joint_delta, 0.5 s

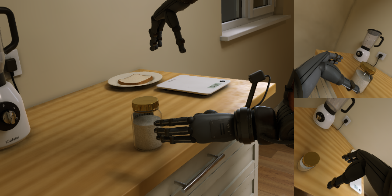R joints -61 54 -70 86 -2 50 61, 556 -133 1125, 0 0 -100, 60 -80 0, 78, tips 13 -7 104, 18 82 106, 4 85 105, -10 86 102. L joints -6 53 -2 121 -16 -71 62, 559 0 997, 49 -84 -22, -87 -48 -10, 81, tips 13 11 103, 18 -89 104, 4 -90 105, -10 -90 102. Torso joints 142. Camera 655 599 1250, -6 -95 -31, -99 9 -9

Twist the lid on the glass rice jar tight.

done
